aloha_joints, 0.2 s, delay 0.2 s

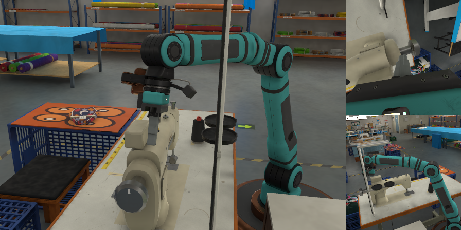R joints -9 17 69 7 79 54, 868 152 293, 24 16 -96, 68 68 28, 0. Camera 1287 816 640, -55 -76 -33, -81 58 1
[-0.154, 0.293, 1.204, 0.121, 1.375, 0.937, 0.00]

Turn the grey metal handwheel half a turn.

[-0.208, 0.444, 0.995, 0.089, 1.462, 0.999, 0.00]
